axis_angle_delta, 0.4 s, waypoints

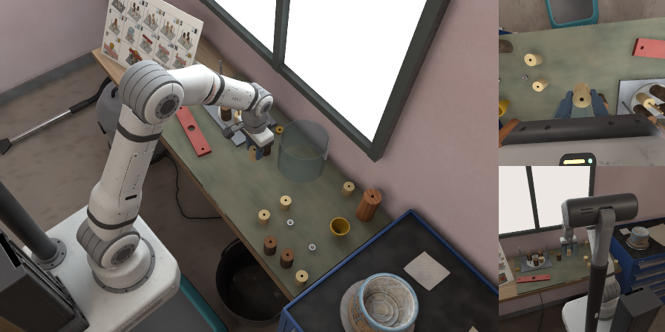R 539 23 160, -1 -1 -100, 7 100 -1, 33. Base. Camera 8 -555 1285, 36 41 -84, 75 -66 0

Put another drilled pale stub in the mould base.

position: 5.9 14.6 1.5; rotation: 0.06 0.01 1.00 10.6; gripper: 2.7
